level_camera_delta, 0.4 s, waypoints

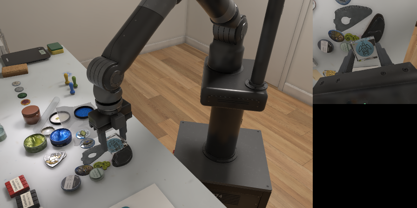R -122 538 593, 0 100 1, 74 -1 68, 55. Camera 1381, 0 56 83, 100 0 0

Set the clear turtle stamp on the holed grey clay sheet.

R442511538500504500490
